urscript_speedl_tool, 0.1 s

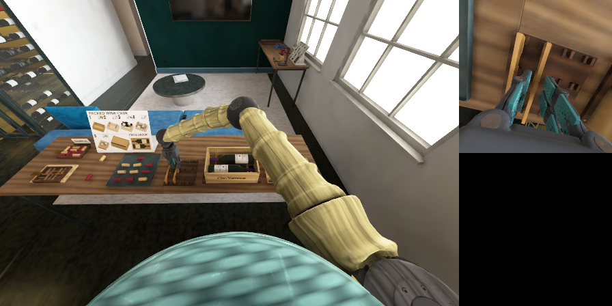R -344 769 618, 0 100 0, 100 0 1, 27. Base. Head -10 47. Camera 843, 0 73 68, 100 0 0

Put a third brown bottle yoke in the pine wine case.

speedl(in_tool([-0.005, 0.001, 0.060, 0.00, 0.00, 0.00]), a=5)
rq_move(194)
set_base([0.000, 0.000, 0.00])
set_head([0.00, 0.00])
